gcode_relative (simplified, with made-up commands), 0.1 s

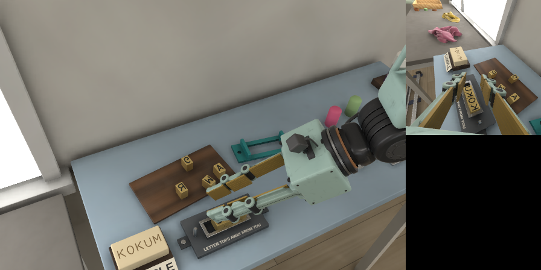R 678 441 85, 32 72 -61, 90 -44 -5, 42. Camera 336 671 717, 60 -32 -73, -45 -89 3

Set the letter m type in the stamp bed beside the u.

G91 G1 X1.8 Y-1.4 Z1.5 A-0.7 B-0.5 C-4.1 S42.2
